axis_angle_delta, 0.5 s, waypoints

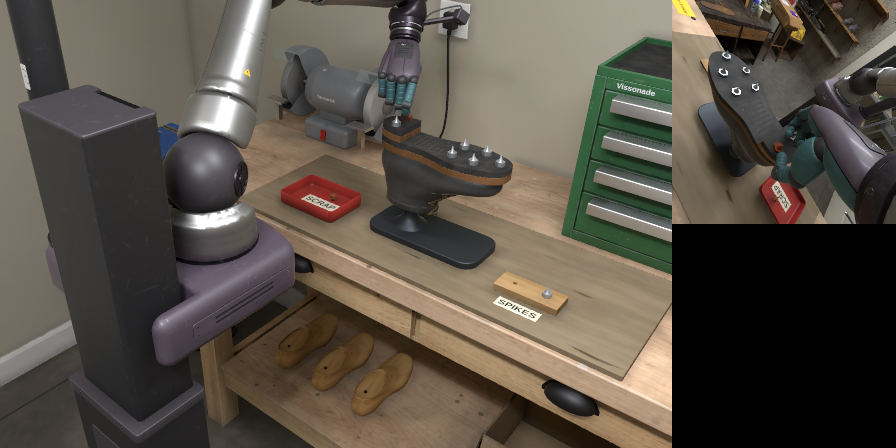R 560 5 250, 0 0 -100, -86 -51 0, 14, tips 17 26 106, 17 68 108, 7 43 74, -10 40 66, -22 39 59. Base. Camera -453 -669 727, 66 55 -51, 65 -76 1

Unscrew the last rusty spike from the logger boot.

position: 0.0 0.0 -1.3; gripper: 1.3; thumb: 0.1 0.2 0.0; index: 0.1 -0.3 0.0; middle: 0.0 0.0 0.0; ring: 0.0 0.0 0.0; little: 0.0 0.0 0.0
